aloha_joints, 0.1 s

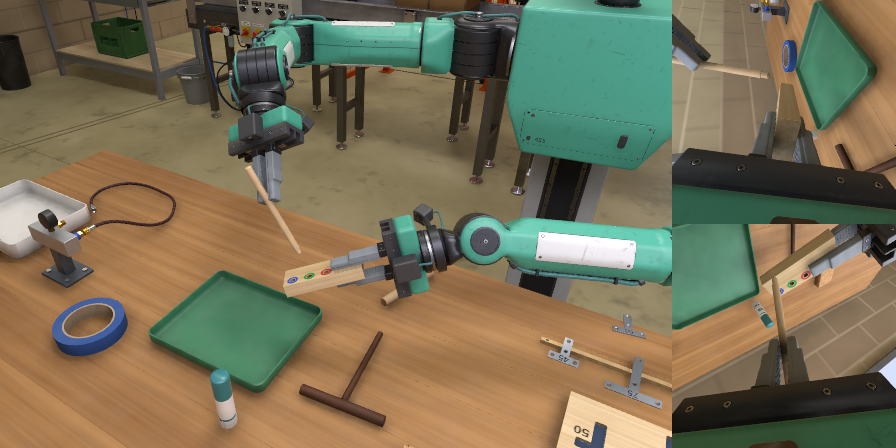R joints 88 76 -81 101 98 -48 26, 663 -416 245, 64 40 -66, -11 89 44, 9. L joints 68 0 -81 75 -142 20 -68, 669 -295 145, 44 -86 -26, 1 30 -96, 20. Torso joints 631. Camera 1202 -51 618, -75 -36 -55, -42 91 -1
[1.191, 0.006, -1.415, 1.306, -2.479, 0.346, -1.194, 0.18, 1.535, 1.331, -1.413, 1.768, 1.706, -0.846, 0.457, 0.08, 0.631]

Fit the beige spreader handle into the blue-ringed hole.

[1.191, 0.006, -1.415, 1.306, -2.480, 0.345, -1.195, 0.00, 1.525, 1.303, -1.394, 1.743, 1.705, -0.798, 0.315, 0.00, 0.631]
